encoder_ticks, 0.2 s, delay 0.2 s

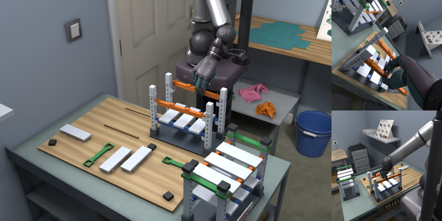R joints -47 -4 3 132 -53 48 81, 339 166 219, 2 -23 -97, 100 1 2, 8, tips 15 36 124, 24 59 125, 6 59 125, -10 43 56, -22 42 51. Torso joints 733. Base. Camera 1461 785 969, -68 -49 -55, -57 82 -2
1510,2007,2085,3546,1447,2589,2972,8,15,36,124,24,59,125,6,59,125,-10,43,56,-22,42,51,733,0,0,2048

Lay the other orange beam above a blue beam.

1519,2001,2074,3555,1429,2547,2942,0,15,47,120,23,54,124,5,53,122,-10,44,55,-22,42,51,733,0,0,2048
